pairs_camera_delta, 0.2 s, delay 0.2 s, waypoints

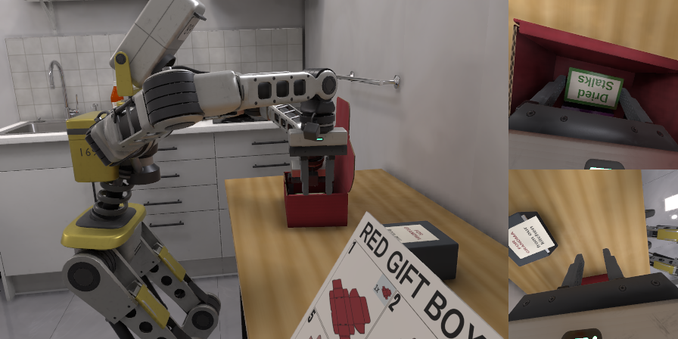R 128 38 858, 4 96 26, -100 3 4, 36. L 165 84 1233, 5 82 57, 100 -3 -5, 98. Base. Camera 428, -4 -96 -26

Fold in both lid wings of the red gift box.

R: position x=+6 y=-4 z=+5 rotation rx=-0.3 ry=+0.1 rz=-0.2 | L: position x=-1 y=-19 z=-5 rotation rx=-0.1 ry=-0.5 rz=+0.3 | base forward=+0 left=+0 turn_left=+0.0
